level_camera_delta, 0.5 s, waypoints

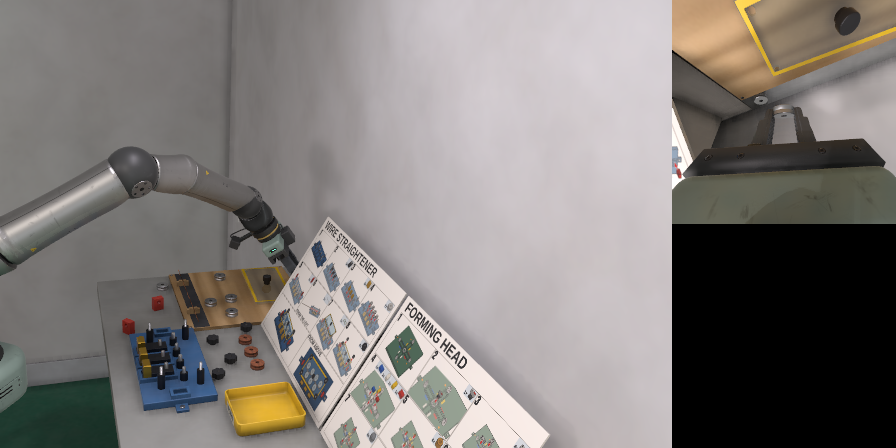R -47 724 1677, 57 81 16, -8 -14 99, 27. Base. Camera 807, 2 33 94, 100 -7 0

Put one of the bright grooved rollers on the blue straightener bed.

R404503414507576541487 B500500500
